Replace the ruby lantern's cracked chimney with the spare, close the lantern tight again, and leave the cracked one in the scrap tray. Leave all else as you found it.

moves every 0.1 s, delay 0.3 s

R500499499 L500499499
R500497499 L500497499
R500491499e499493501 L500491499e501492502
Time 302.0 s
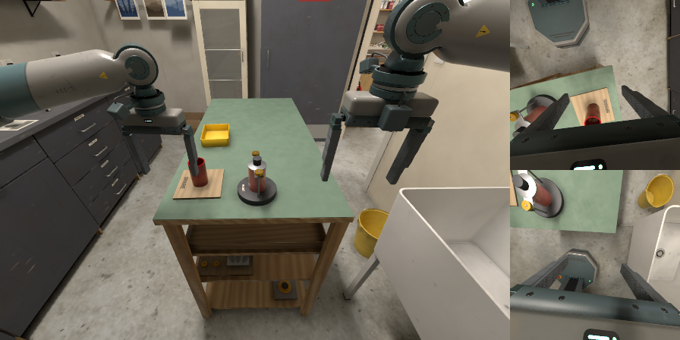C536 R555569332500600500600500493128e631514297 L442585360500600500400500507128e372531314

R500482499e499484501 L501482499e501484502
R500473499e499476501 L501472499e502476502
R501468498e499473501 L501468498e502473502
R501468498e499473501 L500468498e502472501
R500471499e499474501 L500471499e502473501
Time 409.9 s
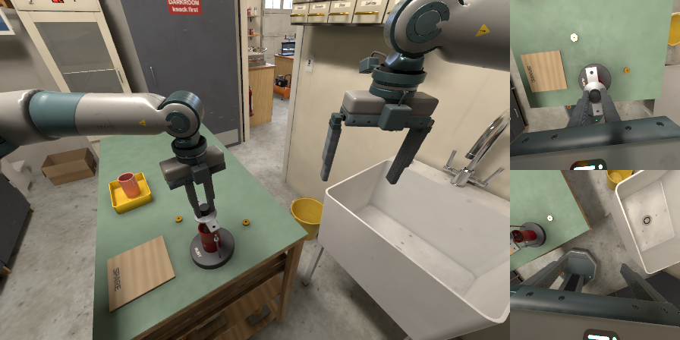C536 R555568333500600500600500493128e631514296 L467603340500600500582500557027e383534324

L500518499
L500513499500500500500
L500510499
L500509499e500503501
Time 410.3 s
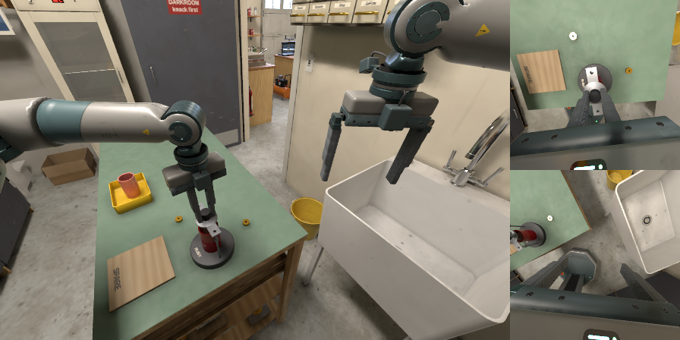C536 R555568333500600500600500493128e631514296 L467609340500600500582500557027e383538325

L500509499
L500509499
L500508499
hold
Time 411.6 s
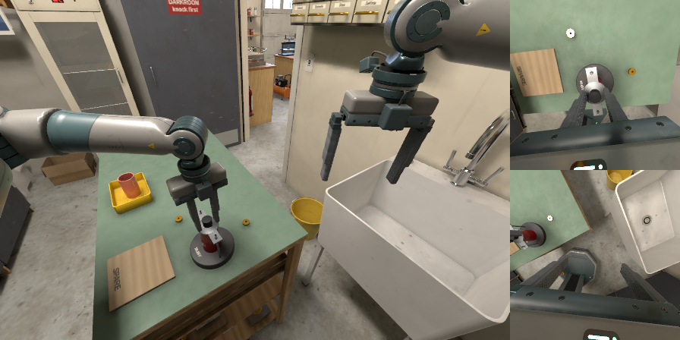C536 R555568333500600500600500493128e630514296 L467615340500600500582500557042e383540326

L499487498
L501475500
L509466507500498500500
L519467517500495500500
L531477528500491500500
L540491536500489500500
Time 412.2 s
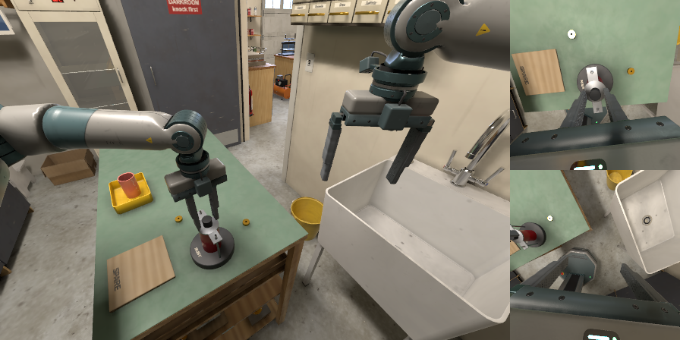C536 R555568333500600500600500493128e631514296 L467610340500600500582500557042e383539325

L542509538500487500500
L539525535500486500500
L530541528501485500500e537521519
L523552521501486500500e528525515
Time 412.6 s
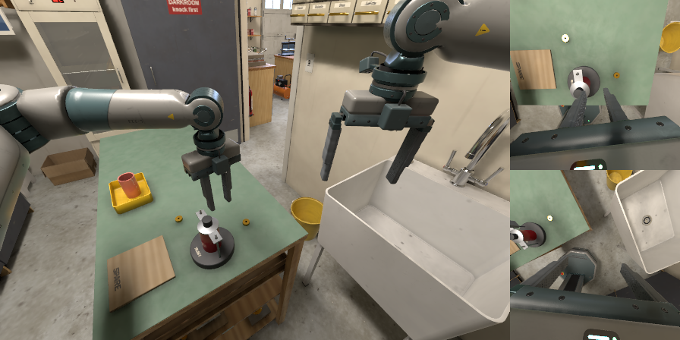C536 R555568333500600500600500493128e630514297 L479604351500600499575500566042e397535332

L517556516501487500500e522529512
L515556513501488500500
L512547511501490500500
L509535508501492499500
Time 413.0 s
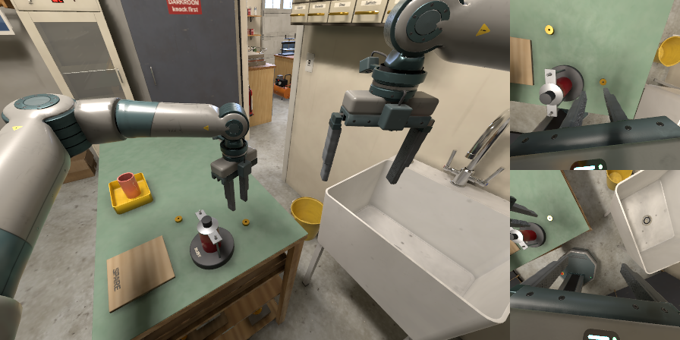C536 R555568332500600500600500493128e630514296 L488619360499600499563501578042e407542337

L505520504
L502509501501498499500
hold
hold
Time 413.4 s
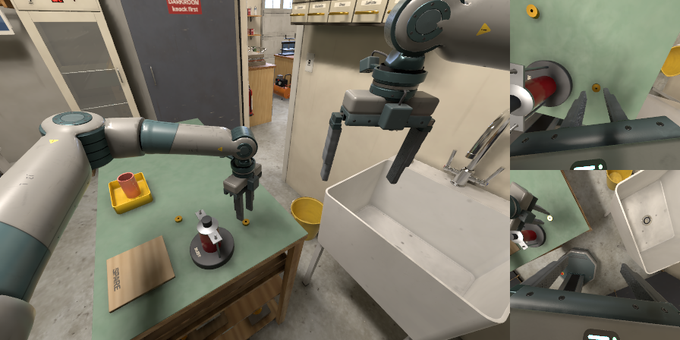C536 R555568332500600500600500493128e630514296 L492633363500600499554501584042e412550339

hold
hold
hold
L499509499
L499518499
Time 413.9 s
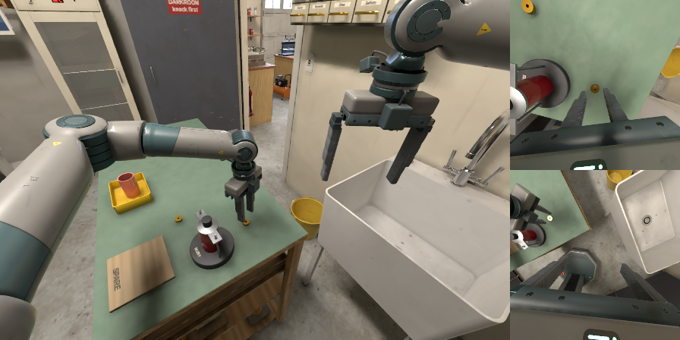C536 R555568332500600500600500493128e630514296 L492634364500600500554500584042e412550339

L499524499
L499522499
L499518500
L499515499
L499509499
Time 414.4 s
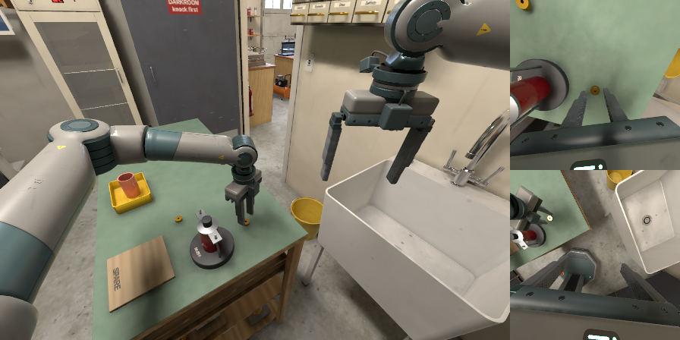C536 R555568332500600500600500493128e630514296 L492639364500600500554500584042e412555340

hold
hold
L500499499500500500477
hold
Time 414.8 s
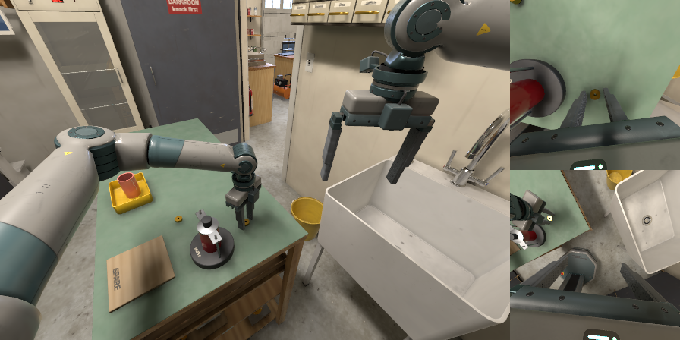C536 R555568332500600500600500493128e630514296 L492644364500600500554500584042e413557340

hold
hold
L499499499500500500493
L499499499500500500504
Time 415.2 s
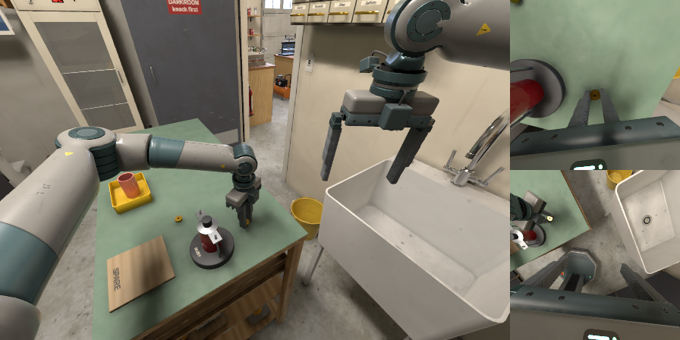C536 R555568332500600500600500493128e630514296 L492645364500600500554500584024e413557340

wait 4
L499486499
L499472497
L496454492
L493444486500499500500
L491437481e487462493
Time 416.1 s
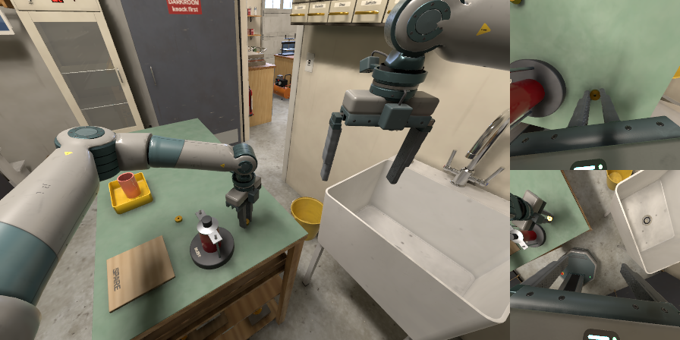C536 R555568332500600500600500493128e630514296 L492643363500600500554500584024e413557340

L490435479
L489435477500499501500
L487438474
L482449464
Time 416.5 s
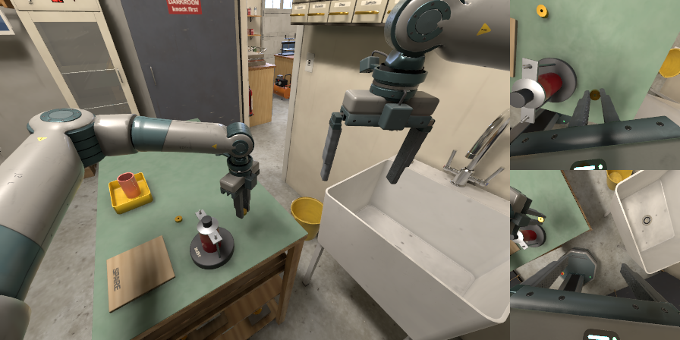C536 R555568332500600500600500493128e630514296 L490624359500600500553500585024e409547338

L477462453499499500500
L473477445
L472486444499498500500
L475493451e475490485
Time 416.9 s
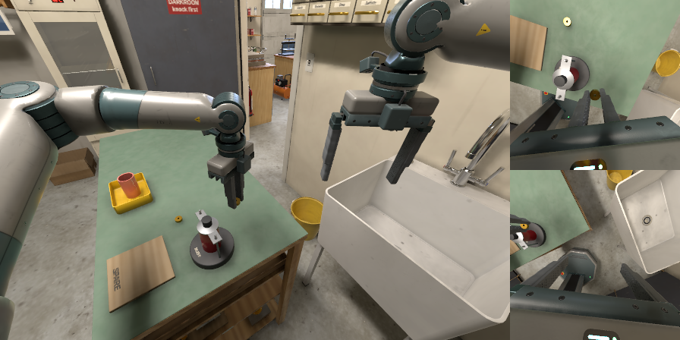C536 R555568332500600500600500493128e630514296 L485605350500600501553499585024e403534334

L481496462e482493489
L489498476
L495499488
hold
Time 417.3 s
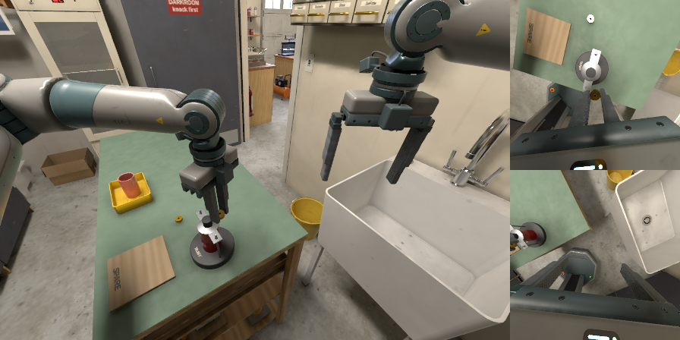C536 R555568333500600500600500493128e631514297 L477600333500600501551499586024e393529329

hold
hold
hold
hold
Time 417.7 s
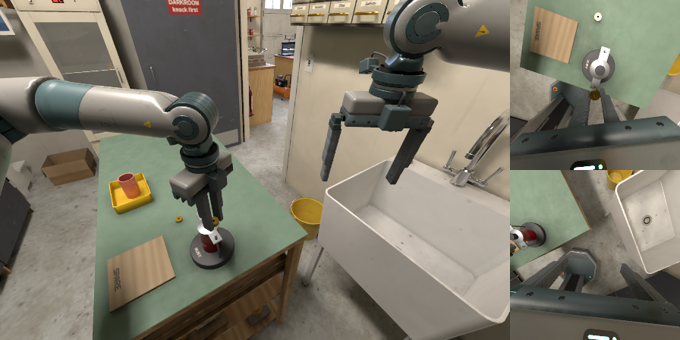C536 R555569333500600500600500493128e630514297 L475600329500600500551500586024e390528327

L499505499
L498513500
L497522500
L498527500
L499525500
L499519499
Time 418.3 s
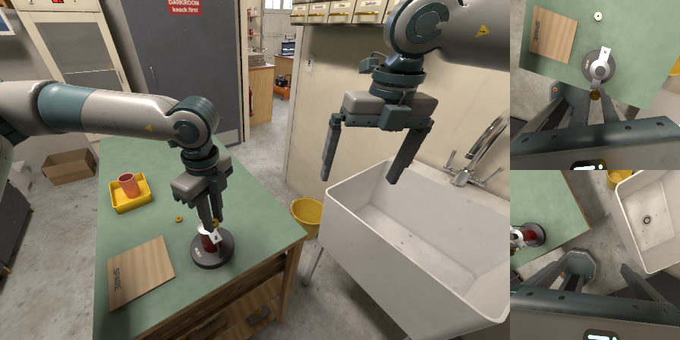C536 R555569333500600500600500493128e630514297 L474604329500600500551500586024e390531327

L500513499
L500510499
L500509499
L500508499
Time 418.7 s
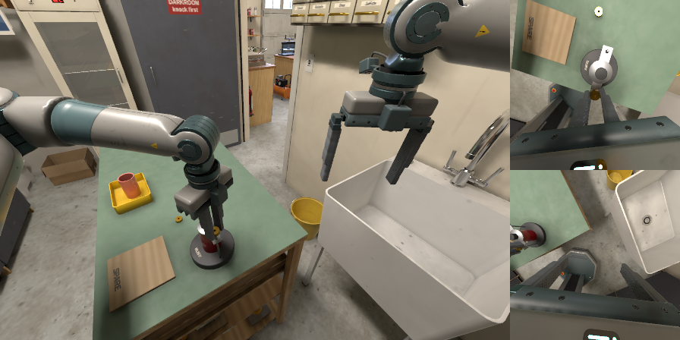C536 R555569333500600500600500493128e630514296 L474611329500600500551500586024e390535328

hold
hold
hold
L499500499500522500500
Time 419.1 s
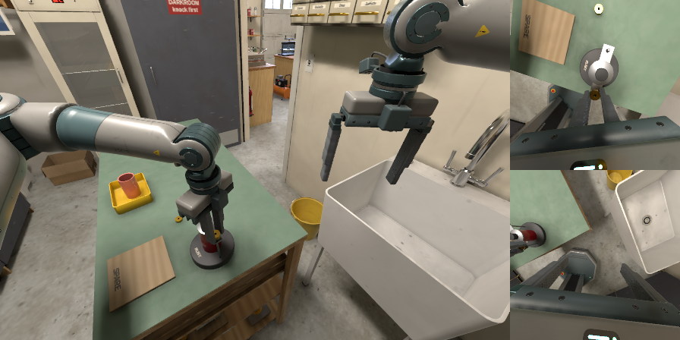C536 R555569333500600500600500493128e630514297 L474614329500600500551500586024e390538329

L499500499500544500500e500503500
L499500499500561500500
L499500499500565500500
L499500499500566500500
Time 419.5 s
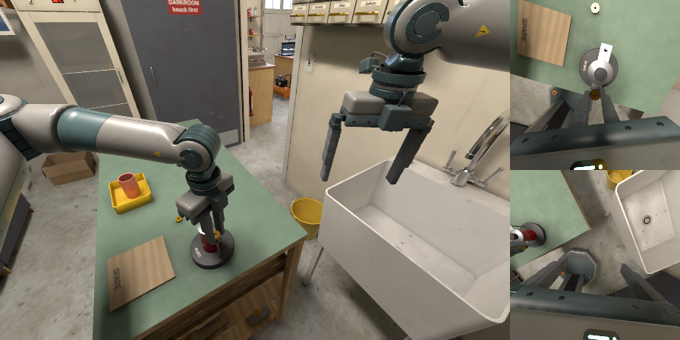C536 R555569333500600500600500493128e630514297 L474614329500600500561500579024e390538329

L499500499500567500500
L499500499500567500500e499506501
L499500499500567500500
L499500499500567500500
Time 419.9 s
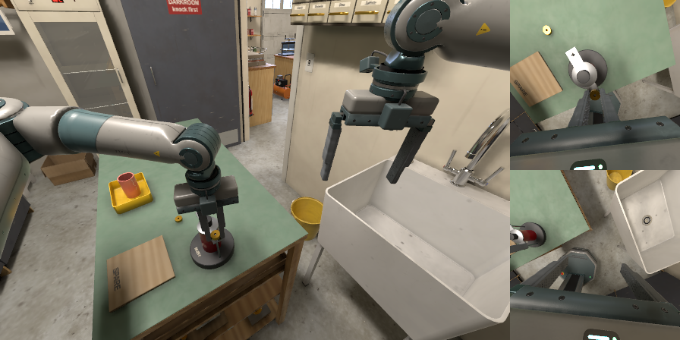C536 R555568333500600500600500493128e630514296 L474614329500600500600500506024e390540329

L499500499500567500500
L499500499500567500500e500507501
L499500499500567500500
L499500499500567500500
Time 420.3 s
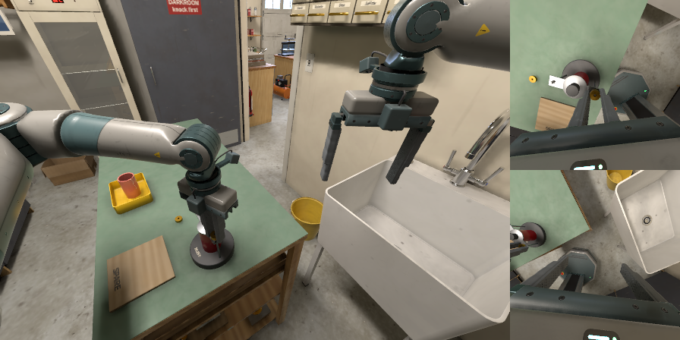C536 R555568333500600500600500493128e630514297 L474614329500600500575500434024e390542330

L499500499500567500500
L499500499500567500500e501507501
L499500499500567500500
L499500499500567500500
